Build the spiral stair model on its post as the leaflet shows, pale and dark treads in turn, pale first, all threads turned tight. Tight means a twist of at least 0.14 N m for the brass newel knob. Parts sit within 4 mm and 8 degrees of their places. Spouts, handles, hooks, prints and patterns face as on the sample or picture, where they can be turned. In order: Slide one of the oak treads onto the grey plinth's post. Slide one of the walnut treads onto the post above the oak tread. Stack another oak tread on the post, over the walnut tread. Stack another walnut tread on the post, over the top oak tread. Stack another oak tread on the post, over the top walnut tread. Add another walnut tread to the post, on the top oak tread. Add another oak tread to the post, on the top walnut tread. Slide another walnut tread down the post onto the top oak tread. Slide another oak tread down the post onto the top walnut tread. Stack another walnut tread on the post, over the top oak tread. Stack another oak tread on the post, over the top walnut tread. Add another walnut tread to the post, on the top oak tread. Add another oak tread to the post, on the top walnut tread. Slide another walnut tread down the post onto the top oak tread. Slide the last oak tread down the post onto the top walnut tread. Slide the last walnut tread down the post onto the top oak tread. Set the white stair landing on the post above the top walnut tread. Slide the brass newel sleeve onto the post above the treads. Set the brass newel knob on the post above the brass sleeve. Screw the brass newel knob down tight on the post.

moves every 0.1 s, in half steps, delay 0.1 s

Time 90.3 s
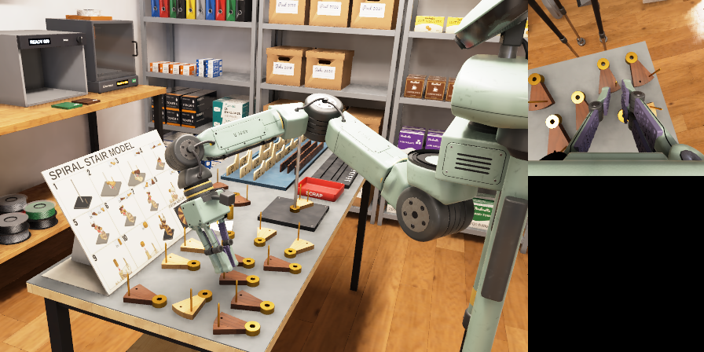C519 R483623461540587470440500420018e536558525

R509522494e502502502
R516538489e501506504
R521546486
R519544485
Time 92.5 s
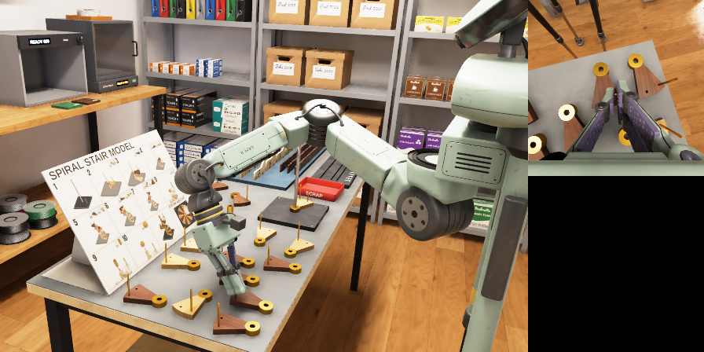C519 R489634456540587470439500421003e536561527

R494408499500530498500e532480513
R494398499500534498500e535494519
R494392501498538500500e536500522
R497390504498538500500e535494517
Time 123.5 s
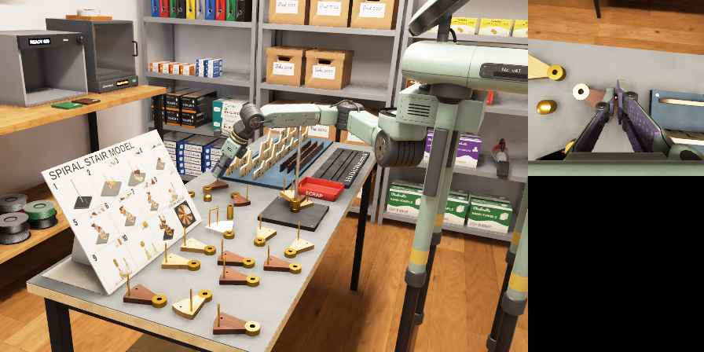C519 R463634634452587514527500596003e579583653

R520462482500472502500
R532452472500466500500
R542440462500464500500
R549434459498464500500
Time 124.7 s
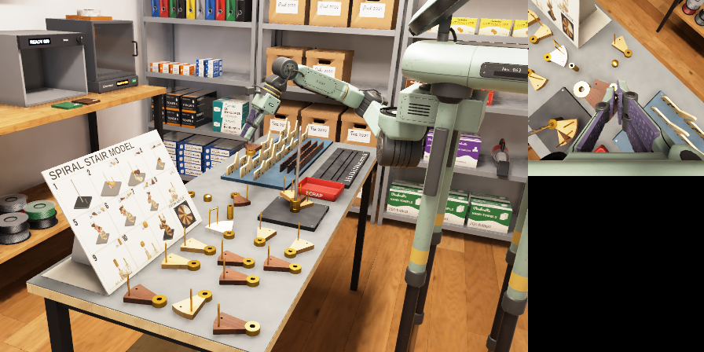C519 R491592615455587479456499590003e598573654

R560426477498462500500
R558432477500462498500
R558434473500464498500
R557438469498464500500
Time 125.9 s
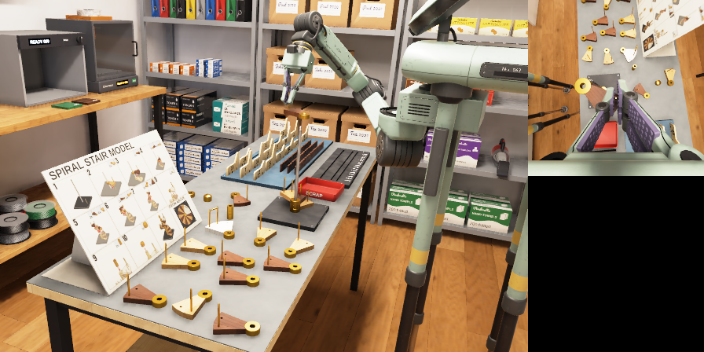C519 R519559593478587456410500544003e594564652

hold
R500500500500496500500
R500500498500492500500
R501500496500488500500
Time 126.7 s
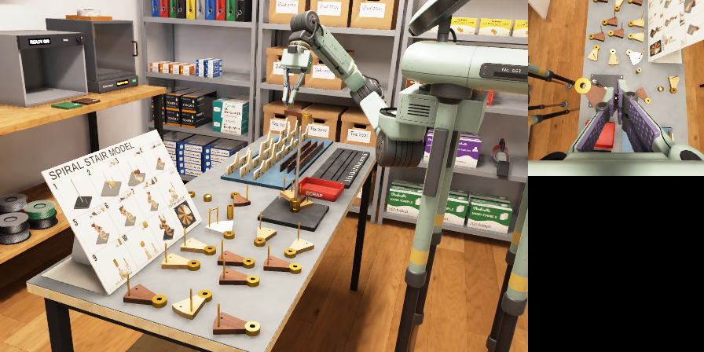C519 R520559591485587453405500531003e592563652

R500500498500494500500
hold
hold
hold
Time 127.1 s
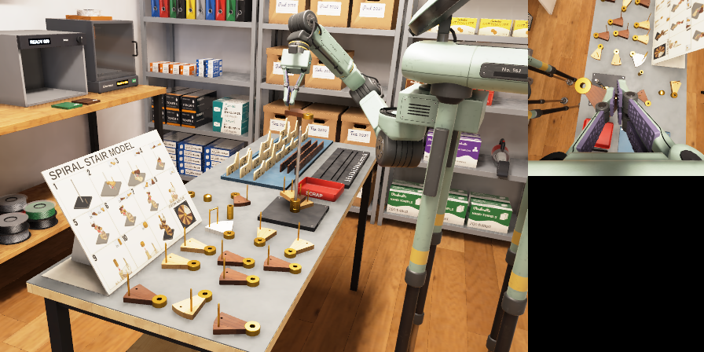C519 R520559591486587452404500527003e592563651

R493504496
R485510491
R476516485
R474518485
R484522489
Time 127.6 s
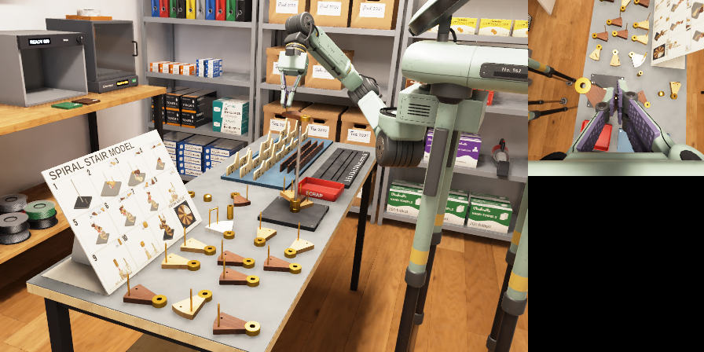C519 R516562589486587452404500527003e588563651

R493524495
R498520500
R500518502
R502516500
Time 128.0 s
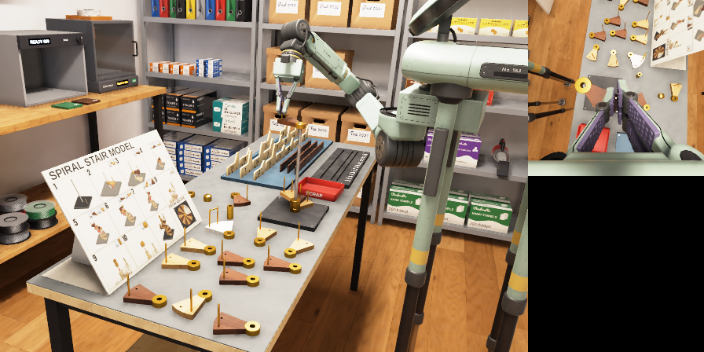C519 R515567588486587452404500528003e588566652

R502510500
R500506500
hold
hold
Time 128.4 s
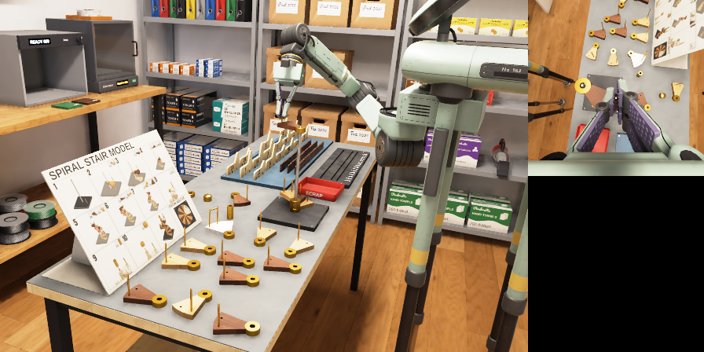C519 R515569588486587452404500528003e588567652

R500498500
R500500500
R500512500500498500500
R500528500
R500550500
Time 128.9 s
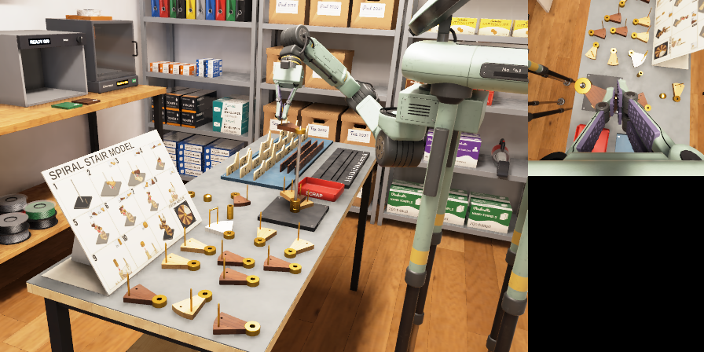C519 R515572588486587452404499527003e589569653

R500570500e515538507
R502582500e519548508
R502588502e521556508
R500588502e517556505
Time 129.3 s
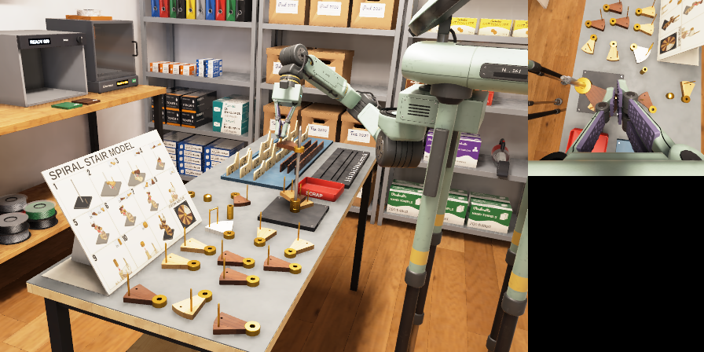C519 R515589588486587452404499527003e593580655

R500586500e518552504
R500574500
R502558500
R502542500
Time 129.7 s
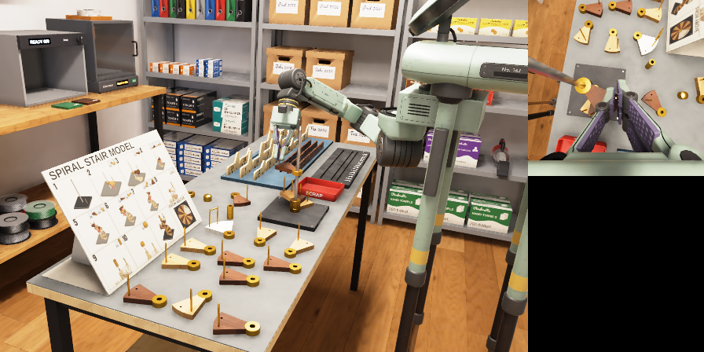C519 R515606588486587452404500527003e596590655

R500526500
R500512500
hold
hold
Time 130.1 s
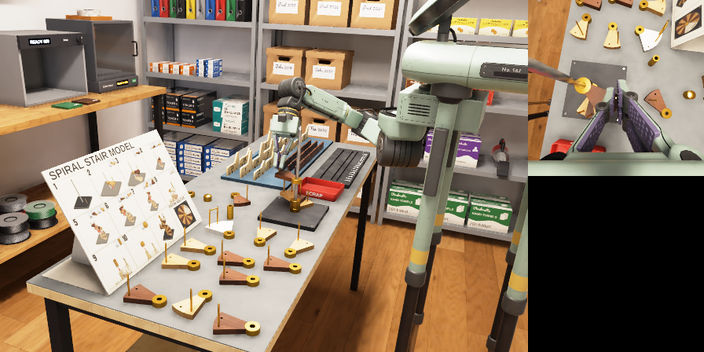C519 R515609588486587452404499527003e597592655

R500502500
R500508500500498500500
R500516500
R500520500
R500532500
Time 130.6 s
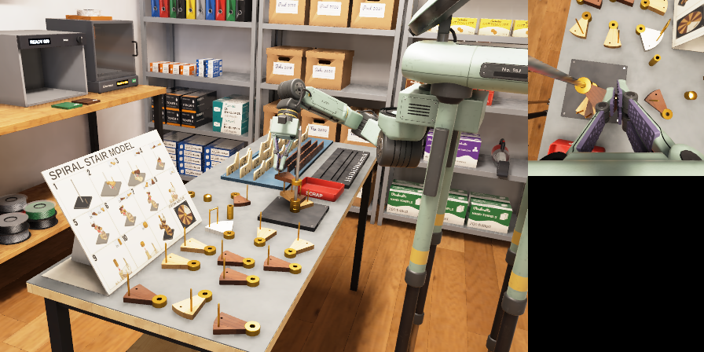C519 R515612588487587452403499526003e597594655

R500542500
R500544502
R500538500
R500526500
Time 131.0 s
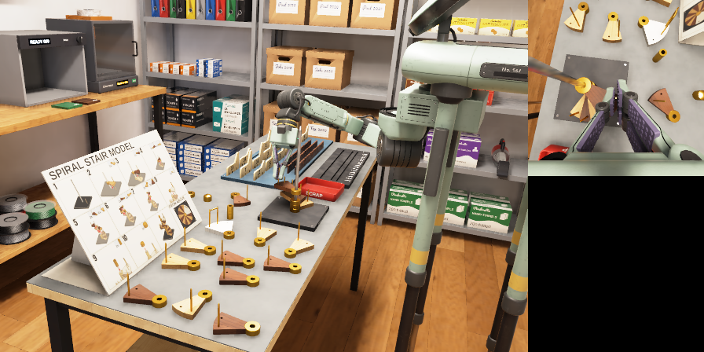C519 R515620588487587452403499526003e599600654

R500516500500500500510
R500508500500500500506
hold
hold
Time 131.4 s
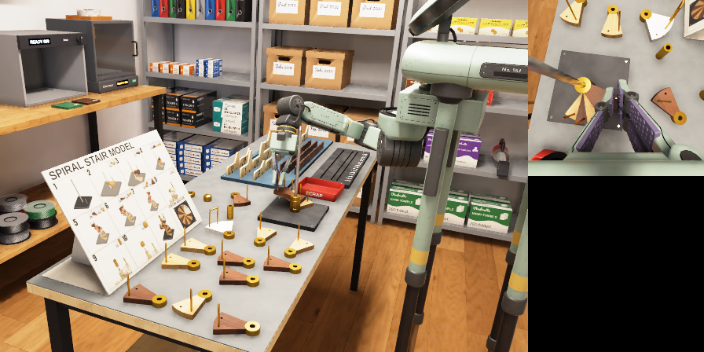C519 R515624588487587452403499526011e600601654

hold
hold
R503488507
R504476513500500498506
R506462522
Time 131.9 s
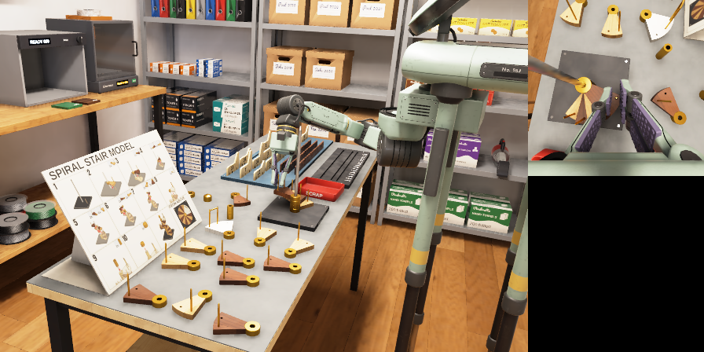C519 R515622589487587452403499526012e600600654

R506452522
R494454501500498500500
R476460475500494500500
R458466445500492500500
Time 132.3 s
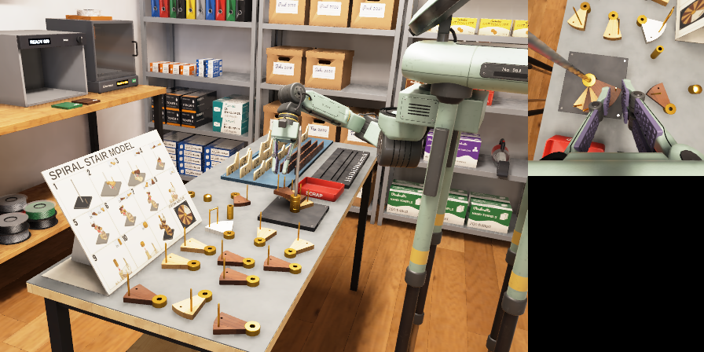C519 R515612590488587452403500525018e596594655

R445470426500492500500
R441478417500492500500
R438486414500490502500
R431498415498490502500
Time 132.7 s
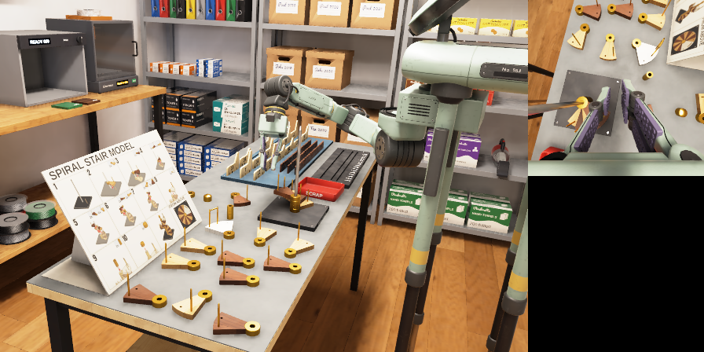C519 R503606574491587452402500518018e574586651

R431508419498492502500
R430518423
R429528427500496500500
R426534430
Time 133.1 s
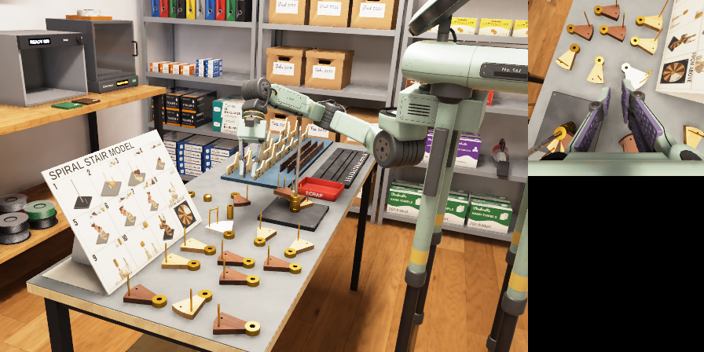C519 R488609557494587451401500513018e553583642

R424538430500498502500
R426536430
R424536430500502502500
R424534430
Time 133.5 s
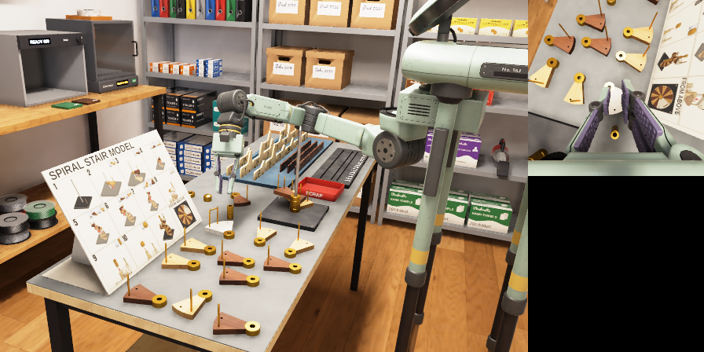C519 R471616541495587451401501511018e536584630

R428530433500504502500
R436524440
R452518456500504502500
R469514471
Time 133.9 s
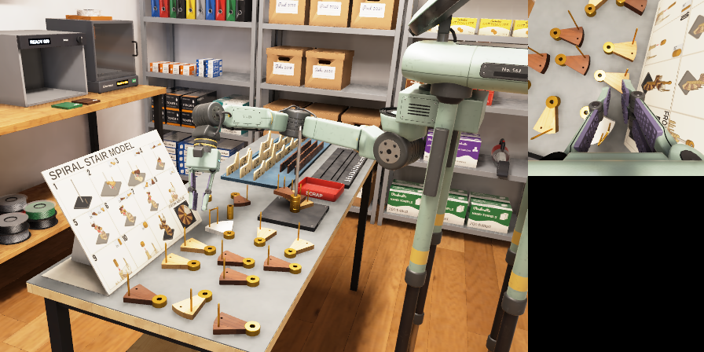C519 R457622527495587451401501512018e525585617

R481510482
hold
R496502499
hold
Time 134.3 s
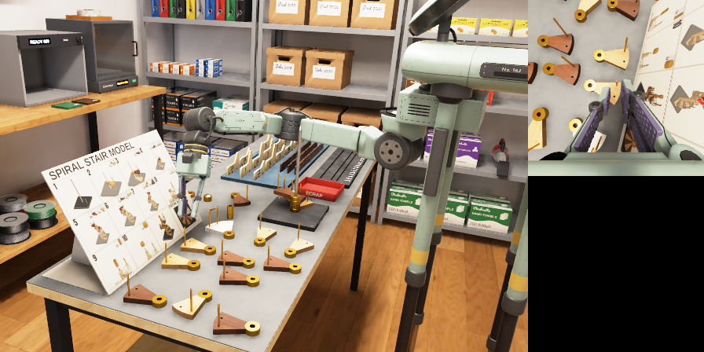C519 R453623524494587451401500513018e523585614

hold
hold
R499510494
R498522487
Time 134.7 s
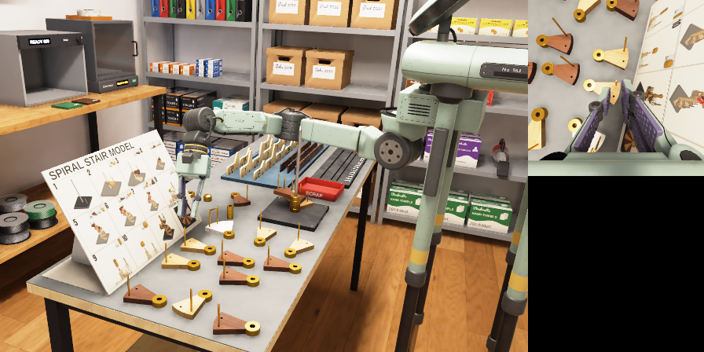C519 R453624524493587451401500513018e523586614

R498538479
R497546473
R497544473
R496534481
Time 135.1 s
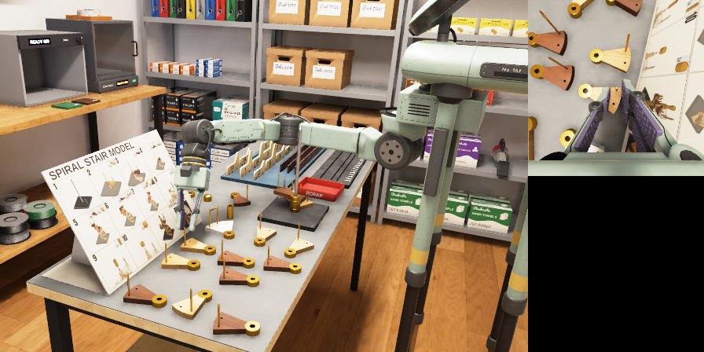C519 R453633518494587451401500513018e521590611

R498524487
R500516492
hold
hold
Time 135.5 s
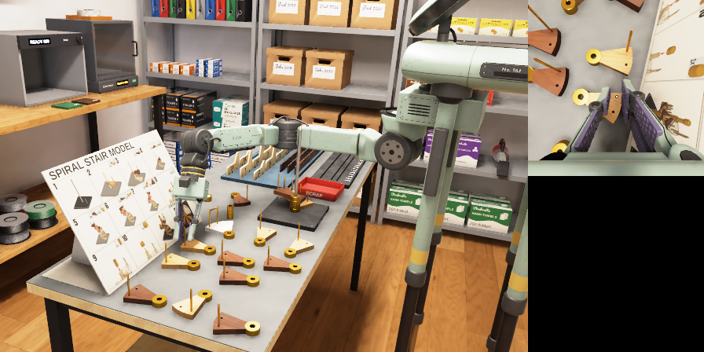C519 R452637516493587451401500513018e520591610

R500500500500500500482
hold
hold
hold
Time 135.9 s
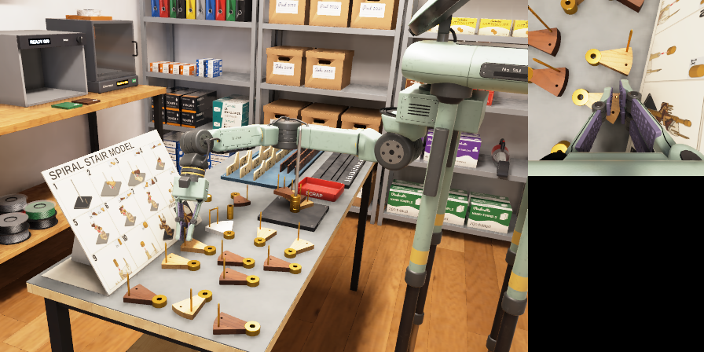C519 R452637516493587451401500513004e520591610

hold
hold
hold
hold
R500486500
